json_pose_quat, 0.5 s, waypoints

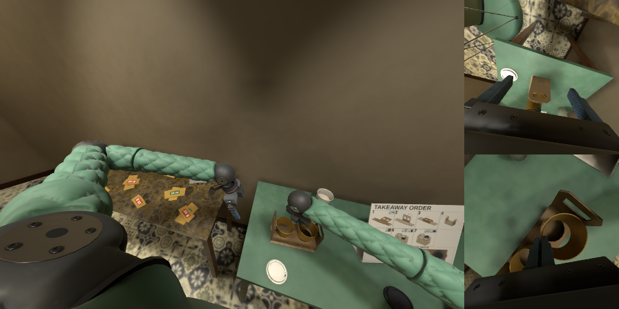R 639 -71 135, 22 -23 -95, -41 -90 12, 3. L 524 206 234, 9 -32 -94, 96 27 0, 110. Base. Camera 140 44 876, 69 36 -63, 47 -89 0
{"right": {"position": [0.639, -0.071, 0.135], "rotation": [0.090, 0.966, -0.202, 0.132], "gripper": 0.003}, "left": {"position": [0.524, 0.206, 0.234], "rotation": [0.136, 0.597, 0.784, -0.103], "gripper": 0.110}, "base": [0.000, 0.000, 0.000]}

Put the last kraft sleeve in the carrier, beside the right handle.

{"right": {"position": [0.650, -0.073, 0.129], "rotation": [0.089, 0.966, -0.201, 0.134], "gripper": 0.000}, "left": {"position": [0.523, 0.206, 0.234]}}
